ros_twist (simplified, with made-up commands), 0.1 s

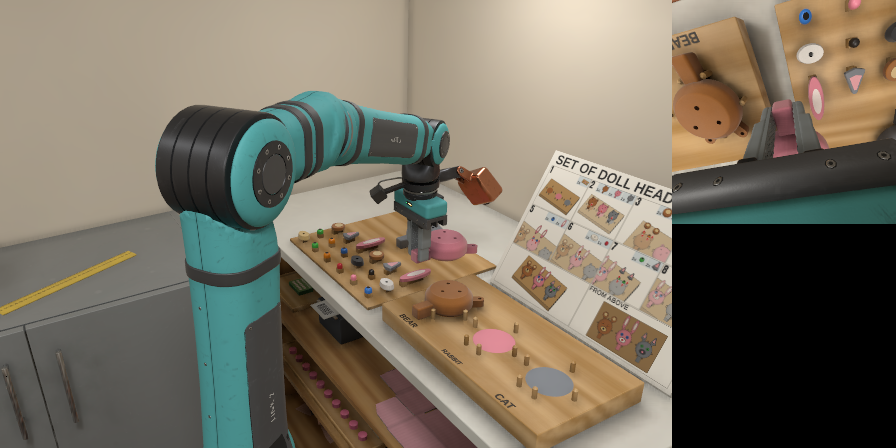R 473 369 108, 0 0 -100, -17 99 0, 21. Base. Camera -10 -617 666, 28 87 -41, 95 -32 -3

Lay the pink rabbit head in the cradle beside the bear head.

twist: {linear: {x: -0.030, y: -0.232, z: 0.001}, angular: {x: 0.00, y: 0.00, z: 0.00}}
gripper: {position: 0.015}
cmd_vel: {linear: {x: 0.000, y: 0.000}, angular: {z: 0.00}}
